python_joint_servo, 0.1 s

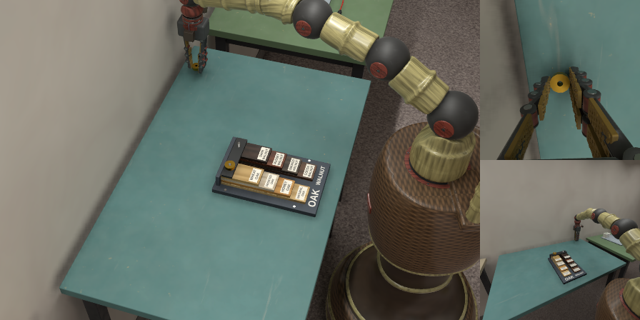R joints 33 63 6 36 0 74 -105, 737 -462 36, 1 -1 -100, -95 31 -1, 28. Torso joints 158. Base. Camera 580 1215 1487, 1 -65 -76, -100 0 -1
arm.servo_j([0.579, 1.106, 0.102, 0.630, -0.001, 1.288, -1.833])
arm.gripper.move(0.028)
torso.move(0.158)
base.move(0.000, 0.000, 0.000)

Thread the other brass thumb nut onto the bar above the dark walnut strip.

arm.servo_j([0.546, 0.920, 0.200, 0.820, 0.000, 1.187, -1.959])
arm.gripper.move(0.000)
